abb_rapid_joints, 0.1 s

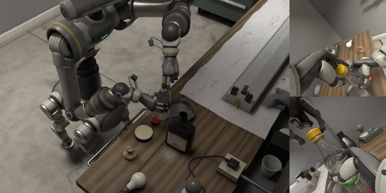R joints 38 19 -14 127 19 -54 92, 657 -78 161, 49 85 -20, 87 -50 -2, 46, tips 13 13 105, 17 72 106, 3 71 105, -11 74 102, -24 78 91. L joints 127 17 -83 84 92 -68 17, 656 -91 271, 0 2 -100, -59 81 2, 42, tips 13 -12 104, 20 -67 106, 5 -66 105, -9 -34 56, -18 -33 50. Torso joints 177. Camera 1106 -824 1106, -41 54 -73, 79 61 1
T_ROB_R: MoveAbsJ [37.7,18.8,-14.4,127.1,19.2,-54.1,92.2], vmax, fine, tool0;
T_ROB_R: g_MoveTo 46.2;
T_ROB_R: Set_thumb [12.7,12.9,104.7];
T_ROB_R: Set_index [17.0,72.2,106.1];
T_ROB_R: Set_middle [3.2,71.1,105.1];
T_ROB_R: Set_ring [-10.5,73.9,102.3];
T_ROB_R: Set_little [-24.2,78.1,90.6];
T_ROB_L: MoveAbsJ [127.1,16.7,-82.9,84.4,92.4,-67.8,16.9], vmax, fine, tool0;
T_ROB_L: g_MoveTo 41.8;
T_ROB_L: Set_thumb [12.9,-11.9,104.4];
T_ROB_L: Set_index [19.9,-66.5,105.6];
T_ROB_L: Set_middle [4.9,-66.1,105.2];
T_ROB_L: Set_ring [-8.7,-33.6,55.8];
T_ROB_L: Set_little [-18.2,-32.9,50.1];
Set_torso [176.9];

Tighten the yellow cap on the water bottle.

T_ROB_R: MoveAbsJ [37.8,18.9,-14.4,127.3,19.2,-54.4,92.2], vmax, fine, tool0;
T_ROB_R: g_MoveTo 31.1;
T_ROB_R: Set_thumb [14.7,41.7,98.1];
T_ROB_R: Set_index [16.5,57.2,105.6];
T_ROB_R: Set_middle [3.4,65.0,104.2];
T_ROB_R: Set_ring [-10.5,71.8,102.3];
T_ROB_R: Set_little [-24.9,76.8,91.3];
T_ROB_L: MoveAbsJ [132.4,14.7,-88.6,88.7,82.0,-72.0,49.2], vmax, fine, tool0;
T_ROB_L: g_MoveTo 42.0;
T_ROB_L: Set_thumb [12.7,-12.1,104.4];
T_ROB_L: Set_index [19.9,-66.7,105.6];
T_ROB_L: Set_middle [4.9,-66.0,105.3];
T_ROB_L: Set_ring [-8.7,-33.4,55.8];
T_ROB_L: Set_little [-18.0,-33.0,49.8];
